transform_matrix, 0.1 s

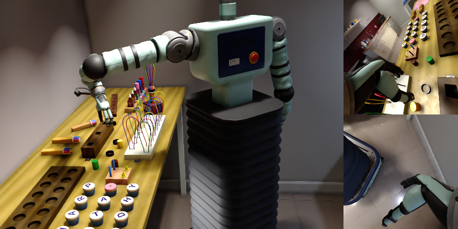R 54 -334 556, -67 24 -70, 65 -27 -71, 81, tips 13 -10 103, 18 89 104, 3 90 105. L 226 483 974, 0 0 -100, 99 15 0, 52, tips 13 -7 104, 20 -71 106, 5 -71 105. Base. Camera -1231 924 1588, 82 -43 -37, -49 -87 -6
right matrix: 0.366 0.645 -0.671 0.054 0.930 -0.275 0.244 -0.334 -0.027 -0.713 -0.701 0.556; gripper: 0.081; thumb: 0.013 -0.010 0.103; index: 0.018 0.089 0.104; middle: 0.003 0.090 0.105
left matrix: -0.154 0.988 0.004 0.226 0.988 0.154 -0.003 0.483 -0.004 0.003 -1.000 0.974; gripper: 0.052; thumb: 0.013 -0.007 0.104; index: 0.020 -0.071 0.106; middle: 0.005 -0.071 0.105
base: 0.000 0.000 0.000

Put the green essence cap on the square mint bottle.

right matrix: 0.366 0.644 -0.672 0.054 0.930 -0.274 0.244 -0.334 -0.027 -0.714 -0.699 0.555
left matrix: -0.154 0.988 0.001 0.226 0.988 0.154 -0.002 0.483 -0.002 0.001 -1.000 0.974; index: 0.020 -0.071 0.105; middle: 0.005 -0.072 0.105
base: -0.022 0.009 0.034
